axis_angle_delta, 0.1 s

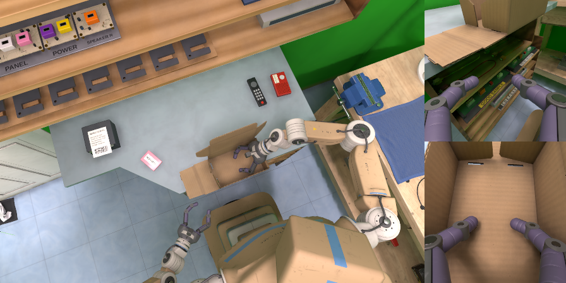R 388 -17 897, -1 64 -77, 100 1 0, 43, tips 0 -31 145, 0 28 145. L 268 196 860, 62 -72 -31, -76 -65 -1, 44, tips 0 30 146, 0 -30 147. Base. Camera 239 174 2087, 23 -10 -97, -37 -93 1

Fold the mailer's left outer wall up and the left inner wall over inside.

right position: -0.2 -0.1 -1.3; rotation: -0.94 -0.29 -0.16 1.1; gripper: 1.1; thumb: 0.0 1.4 -0.3; index: 0.0 -1.8 -0.5
left position: 0.0 0.0 0.1; gripper: 4.4; thumb: 0.0 0.0 0.0; index: 0.0 0.0 -0.1
base: 0.0 0.0 0.0
